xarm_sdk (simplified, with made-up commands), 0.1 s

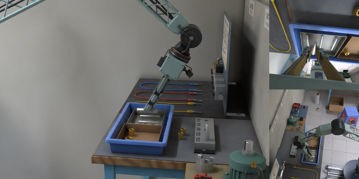R 826 104 72, -46 4 -89, -7 -100 0, 19. Camera 974 -1686 609, -11 96 -25, 99 12 1
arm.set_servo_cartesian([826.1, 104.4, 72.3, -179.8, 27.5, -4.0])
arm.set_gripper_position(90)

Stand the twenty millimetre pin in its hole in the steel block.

arm.set_servo_cartesian([832.9, 99.9, 107.8, -179.3, 19.9, -3.3])
arm.set_gripper_position(0)
